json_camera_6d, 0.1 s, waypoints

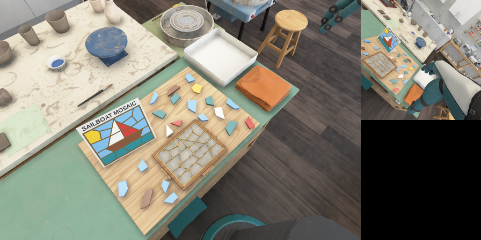R 371 -180 466, 1 49 87, -82 -50 29, 96, tips 15 -12 123, 21 106 124, 4 106 125, -13 107 122, -28 104 102. Base. Camera 924, -1 -49 -87
{"arm": {"position": [0.371, -0.180, 0.466], "rotation": [-0.578, 0.717, -0.390, -0.816, -0.499, 0.292], "gripper": 0.096, "thumb": [0.015, -0.012, 0.123], "index": [0.021, 0.106, 0.124], "middle": [0.004, 0.106, 0.125], "ring": [-0.013, 0.107, 0.122], "little": [-0.028, 0.104, 0.102]}, "base": [0.000, 0.000, 0.000]}

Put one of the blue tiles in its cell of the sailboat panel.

{"arm": {"position": [0.373, -0.178, 0.465], "rotation": [-0.579, 0.715, -0.391, -0.815, -0.500, 0.293], "gripper": 0.096, "thumb": [0.015, -0.012, 0.123], "index": [0.021, 0.106, 0.124], "middle": [0.004, 0.106, 0.125], "ring": [-0.013, 0.107, 0.122], "little": [-0.028, 0.104, 0.102]}, "base": [0.006, -0.002, 0.048]}
